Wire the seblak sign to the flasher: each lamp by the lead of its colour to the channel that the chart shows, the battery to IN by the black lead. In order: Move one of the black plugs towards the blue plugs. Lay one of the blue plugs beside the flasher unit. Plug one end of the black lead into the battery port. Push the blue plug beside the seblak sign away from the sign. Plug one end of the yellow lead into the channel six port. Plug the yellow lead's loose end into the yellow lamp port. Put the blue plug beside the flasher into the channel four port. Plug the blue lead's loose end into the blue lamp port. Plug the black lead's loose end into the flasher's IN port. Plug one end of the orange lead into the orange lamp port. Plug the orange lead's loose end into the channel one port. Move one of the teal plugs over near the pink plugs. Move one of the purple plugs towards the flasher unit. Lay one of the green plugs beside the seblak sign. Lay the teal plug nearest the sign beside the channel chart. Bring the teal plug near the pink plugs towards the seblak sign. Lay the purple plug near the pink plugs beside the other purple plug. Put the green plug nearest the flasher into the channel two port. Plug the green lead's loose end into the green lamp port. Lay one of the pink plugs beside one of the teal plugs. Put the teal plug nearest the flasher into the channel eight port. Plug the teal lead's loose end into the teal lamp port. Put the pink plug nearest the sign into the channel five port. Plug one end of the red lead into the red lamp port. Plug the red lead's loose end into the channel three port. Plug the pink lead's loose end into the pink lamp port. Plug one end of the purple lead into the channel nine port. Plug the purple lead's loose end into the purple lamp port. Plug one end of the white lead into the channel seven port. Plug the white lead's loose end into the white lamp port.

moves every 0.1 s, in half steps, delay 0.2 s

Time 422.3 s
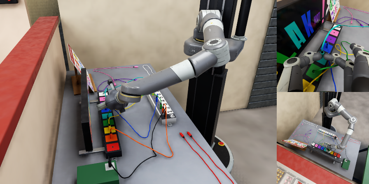C529 R457661500453561564580500560004t500485660i530594676m500512660r470594676e579587481

hold
hold
R501500502497498499500
R496508506492490501500e521504497
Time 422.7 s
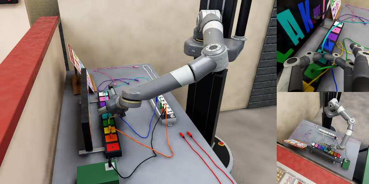C529 R457664500452561563580500560004t500485660i530594676m500512660r470594676e579588481

R493514510488484503500e534510498
R493514510488482503500e531502497
R493516510488484503500
R496516506
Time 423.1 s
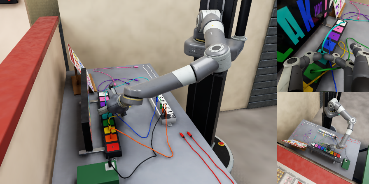C529 R456666501447564555574505567004t500485660i530594676m500512660r470594676e585588481

R498514501498496501500
R499512498
R501510502
hold
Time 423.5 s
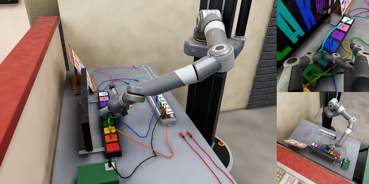C529 R455669502443566549570508571004t500485660i530594676m500512660r470594676e586588481

hold
R502506499
hold
hold
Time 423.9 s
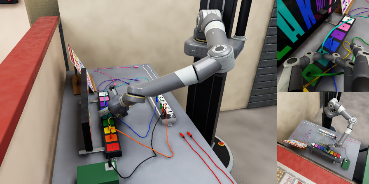C529 R455670502442566549570509571004t500485660i530594676m500512660r470594676e586589481

hold
R504506498
hold
R504508498
